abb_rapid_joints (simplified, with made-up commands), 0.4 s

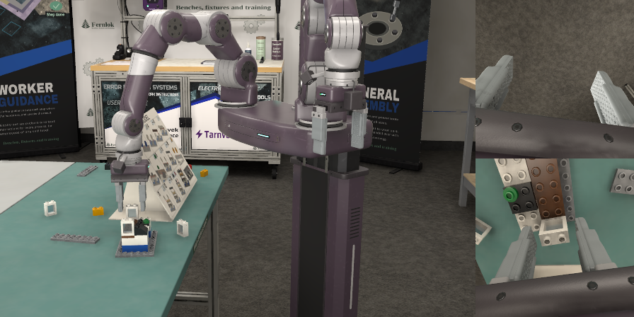R joints -10 39 37 83 0 21 130, 445 -119 849, 0 0 -100, 86 -51 0, 48. L joints 55 -8 27 116 0 45 33, 220 419 1089, 0 0 -100, -100 2 0, 94. Torso joints 760. Base. Camera 1060 1276 1360, -55 -80 -25, -82 57 0
T_ROB_R: MoveAbsJ [-10.1,38.6,37.0,83.4,0.5,21.2,130.1], v10, fine, tool0;
T_ROB_R: g_MoveTo 47.8;
T_ROB_L: MoveAbsJ [55.5,-8.1,26.7,116.4,0.2,44.6,33.2], v10, fine, tool0;
T_ROB_L: g_MoveTo 94.0;
Set_torso [760.0];
Set_base [0.0,0.0,0.0];

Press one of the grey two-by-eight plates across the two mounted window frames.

T_ROB_R: MoveAbsJ [-7.7,37.7,33.5,81.4,0.3,27.1,119.4], v100, fine, tool0;
T_ROB_L: MoveAbsJ [55.3,-8.0,26.7,116.3,0.1,44.6,33.3], v10, fine, tool0;
Set_base [0.1,-0.1,0.0];
